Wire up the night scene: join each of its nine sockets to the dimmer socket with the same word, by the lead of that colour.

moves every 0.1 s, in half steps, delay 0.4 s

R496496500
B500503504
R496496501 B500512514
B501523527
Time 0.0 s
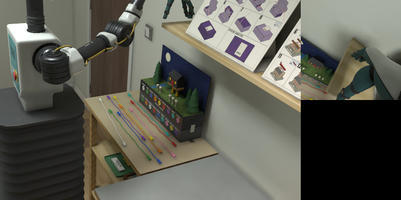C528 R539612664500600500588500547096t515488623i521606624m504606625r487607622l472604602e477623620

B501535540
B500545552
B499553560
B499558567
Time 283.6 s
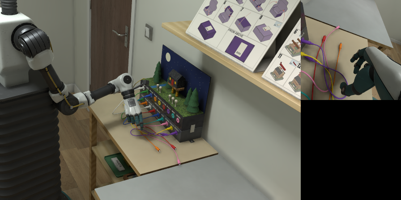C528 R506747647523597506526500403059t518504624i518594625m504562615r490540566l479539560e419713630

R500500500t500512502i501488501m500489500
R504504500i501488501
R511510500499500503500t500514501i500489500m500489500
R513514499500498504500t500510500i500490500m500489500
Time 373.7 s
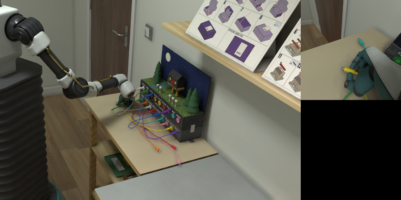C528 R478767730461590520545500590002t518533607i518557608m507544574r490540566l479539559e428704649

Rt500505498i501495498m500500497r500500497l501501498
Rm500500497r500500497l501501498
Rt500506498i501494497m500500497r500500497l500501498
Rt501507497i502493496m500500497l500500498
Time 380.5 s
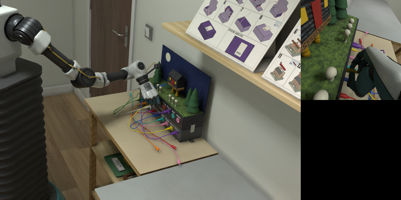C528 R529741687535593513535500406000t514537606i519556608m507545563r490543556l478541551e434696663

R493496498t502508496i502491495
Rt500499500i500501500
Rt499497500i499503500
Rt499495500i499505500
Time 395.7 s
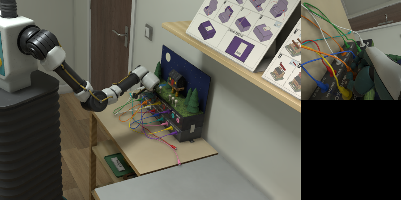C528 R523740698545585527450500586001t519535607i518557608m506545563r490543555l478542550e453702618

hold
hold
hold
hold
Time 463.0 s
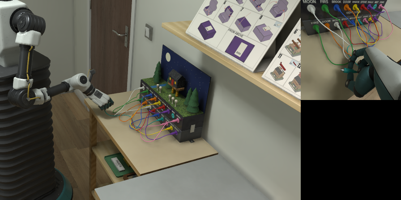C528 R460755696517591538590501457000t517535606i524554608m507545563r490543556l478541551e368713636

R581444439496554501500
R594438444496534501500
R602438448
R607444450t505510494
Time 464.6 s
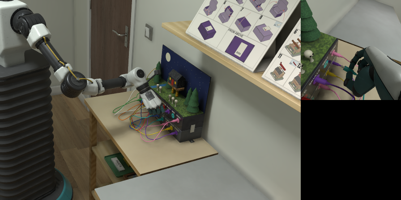C528 R533734650534592518545501411000t520535606i520555608m507545563r490543556l478541551e429689630

Rt500506498i501495497
Rt499504498i501496497
hold
hold
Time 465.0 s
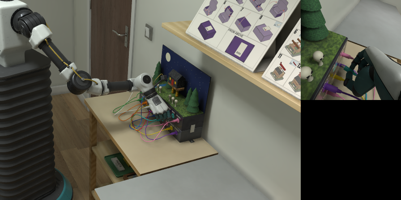C528 R540741652535592518545500411000t521535606i519555608m507545563r490543556l478541551e432693644

R498496501498494501500
R498498501499484503500
R500498500497480503500
R503498501497480503500
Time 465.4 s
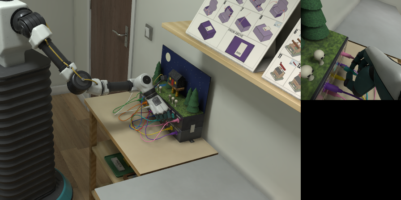C528 R540741652535592518545500411001t520535606i519556608m507545563r490543556l478541551e432694645

R506496504499486503500
R506496504
R507496506
R507496506
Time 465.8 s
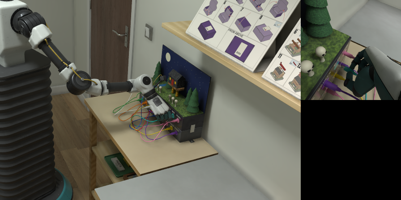C528 R540742653532593520554500416001t520535606i519556608m507545563r490543556l478541551e432693643

R504496505
R501496504
R498496501
R498492501
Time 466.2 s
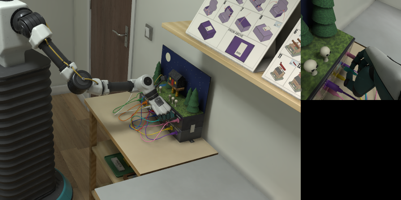C528 R542742653530593521558500418001t520535606i519556608m507545563r490543556l478541551e433693644

hold
R501494502
hold
hold
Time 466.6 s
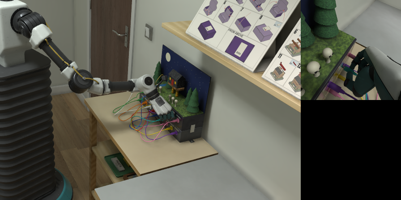C528 R543741654530593521558500418001t520535606i519556608m507545563r490543556l478541551e434693646

R499494503500502500500t500505498i501494497
R501494504498506501500t500510495i502489493m500500501r500500501l500500501
R503494507499510503500t501518490i504483488m500500502
R506494510499508503500t503525484i505477481m500500501
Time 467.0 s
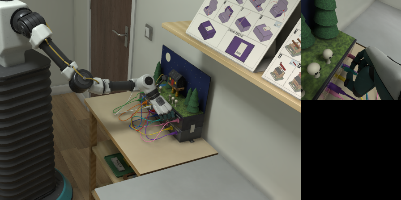C528 R543741654530593521557500418001t519535606i519556608m507545563r490543556l478541551e434692646

R507492512t504527481i504475478
R509492512t505528480i506474477m500500499r500500499l500500499
R513492512
R513492510i507474477r500501499
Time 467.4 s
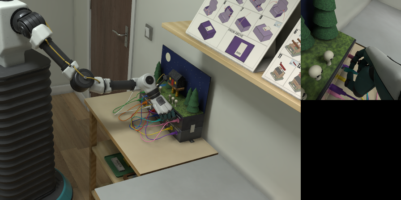C528 R543741654529594519554500416000t518535606i520556608m507545564r490543557l478541552e435692648

R513492510t506527479
hold
hold
hold
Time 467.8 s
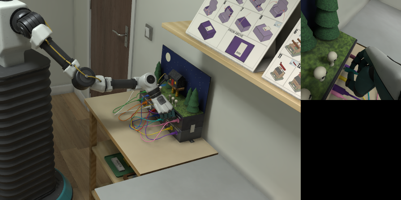C528 R544741655529594518553500415000t516536606i519556608m507545563r490543556l478541551e437692652

R505490509499506498500
R501490508499512498500
R504490511
R509492513
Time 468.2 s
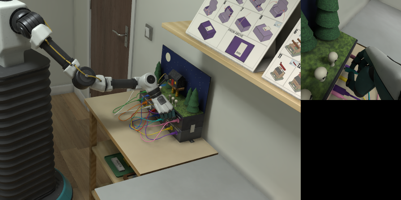C528 R544741655529594518553500415000t516536606i519556608m507545563r490543556l478541551e437692653

R511492513
R511490513
R513492512502500499500
hold
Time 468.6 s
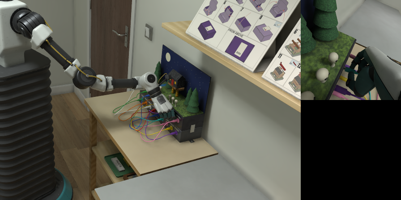C528 R544741655530594516548500412000t516537606i519556608m507545563r490543556l478541551e437692654

hold
R511490511
hold
hold
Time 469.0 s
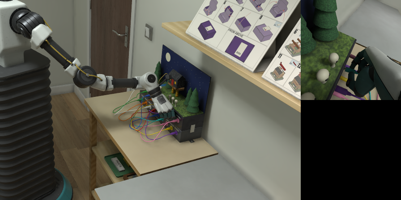C528 R544741655530594516548500412000t515537605i519556608m507545563r490543556l478541551e438691656

R504488511500504500500
R502486510498510501500
R505488513
R510488515500504500500
R512488515
R512488515
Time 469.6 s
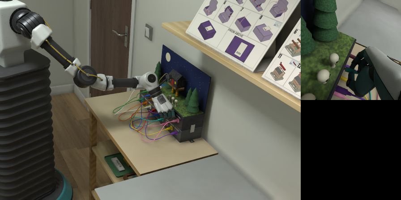C528 R544741655530594516546500411000t515537606i519556608m507545563r490543556l478541551e438691656

R514490514
hold
hold
R508488510
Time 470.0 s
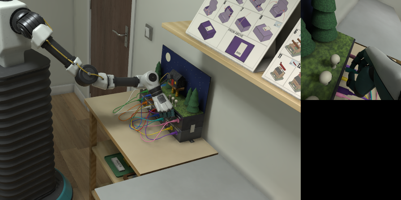C528 R544741656529595514543500410000t515537605i518556608m507545563r490543556l478541551e439691659

hold
hold
R501492504
R496496500500500500500t505521486i505478484
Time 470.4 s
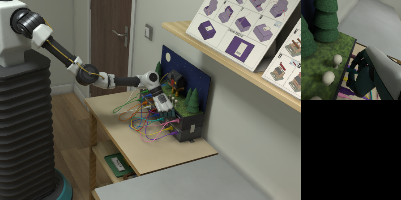C528 R545741656529595514543500410000t515537605i519556608m507545563r490543556l478541551e440690660

R495496498t502508496i502491496
Rt499499500i500501500
Rt499497500i499503500
Rt499495500i499505500
Rt501494501i499507499m500499505r500498503l501499504
Rt502495500m500500506r500499503l501499503
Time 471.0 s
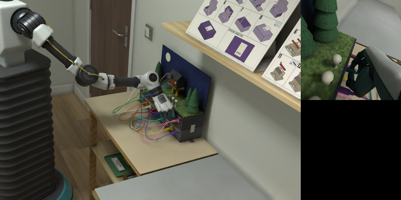C528 R545741656529595514543500410000t516536606i519556608m507545563r490543556l478541551e439691658

Rt503496501i500502500m500500506r500498506l501498506
R494494502t503496501m500500506r500499503l500500503
R489476498l500500503
R480450493t501489501i499507500m499500503r500500502l500500502
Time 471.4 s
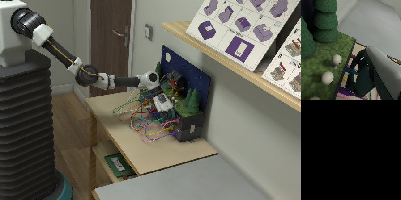C528 R545741656529595514543500410006t515532606i518562608m507544564r490543557l478541552e439691658

R467416481t498481505i497518505
R456392476t495483508i497519508m500500501r500500502
R455390477t496490507r500500502l501500501
R458402480
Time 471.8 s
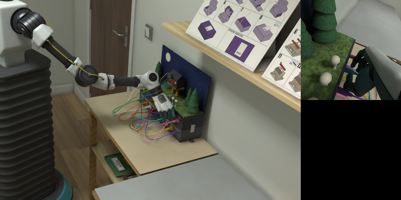C528 R544740656529595515543501410009t518529606i518564608m507544573r490541562l478540557e439691657

R467426487r500500502
R477446492r500499501
R488470496t501500500
hold
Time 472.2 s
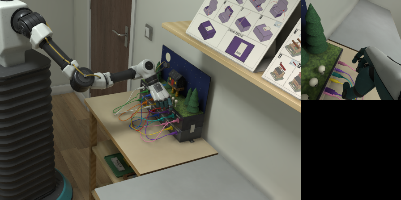C528 R537722652530594514543500410038t515510614i515583615m506544574r490541564l478539559e436687639

hold
hold
hold
hold
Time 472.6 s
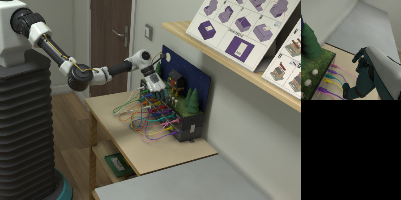C528 R533711650529595514543500410039t515510615i515584616m506544574r490540566l479540559e436679628

hold
hold
hold
hold
